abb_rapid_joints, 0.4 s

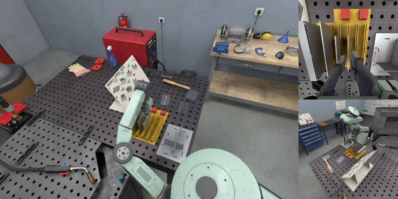R joints -14 120 75 76 63 110 0, 673 -262 150, 0 0 -100, -94 -33 0, 14. Torso joints 603. Base. Camera 157 178 1001, 50 -47 -72, -73 -68 -7
MoveAbsJ [-14.1,120.0,75.2,75.8,62.7,109.7,0.0], vmax, fine, tool0;
g_MoveTo 14.0;
Set_torso [602.6];
Set_base [0.0,0.0,0.0];

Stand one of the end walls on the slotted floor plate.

MoveAbsJ [-15.8,117.4,76.3,81.3,64.1,106.1,-2.0], vmax, fine, tool0;
